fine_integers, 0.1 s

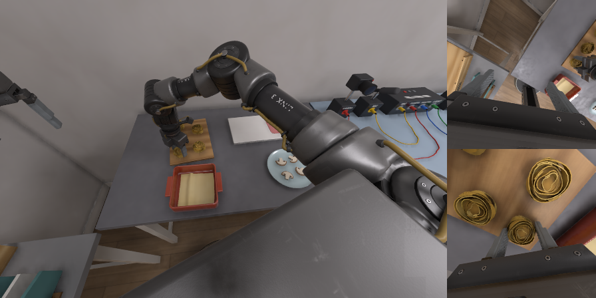R 580 -36 33, 0 0 -100, -87 -49 0, 54. L 552 277 322, 0 0 -100, 0 -100 0, 110. Base. Head -26 52. Camera 118 -33 571, 56 -27 -78, -44 -90 0
57985,-3614,3265,-27116,15787,11,5435,55188,27731,32230,31413,6,1,11000,0,0,0,-4557,9005

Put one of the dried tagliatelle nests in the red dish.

58004,-3606,4046,-27107,15787,19,5283,55192,27732,32226,31414,6,3,11000,11,0,-1,-4554,9005
